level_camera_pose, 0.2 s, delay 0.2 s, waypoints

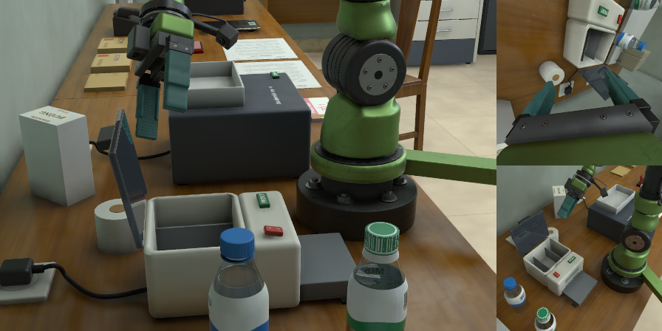R -116 259 782, -2 74 -67, 47 -59 -66, 94. Camera 427, -1 39 92, 100 1 0
R471565446498574433547441434094

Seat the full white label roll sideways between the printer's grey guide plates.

R467570448505569428500428431094
